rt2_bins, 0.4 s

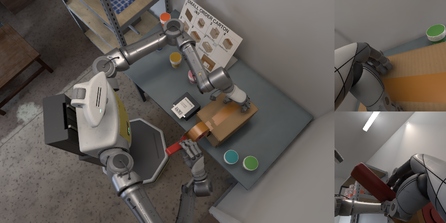R 368 -192 301, -40 92 -2, 36 18 92, 16, tips 15 31 133, 26 65 136, 6 63 134, -11 63 130. L 673 -47 219, 1 -3 -100, -80 60 -2, 77, tips 11 -5 134, 25 -98 135, 6 -97 136, -11 -98 131. Base. Camera 336 -388 1374, 0 32 -95, 97 -21 -7

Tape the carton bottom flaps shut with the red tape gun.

0 163 145 157 103 176 125 252 128 128 128 128 128 128 128 129 129 128 127 128 128 128 128 128 128 128 71 128 128 128 128 128 128 128 128 128 128 128 128 128 128 128
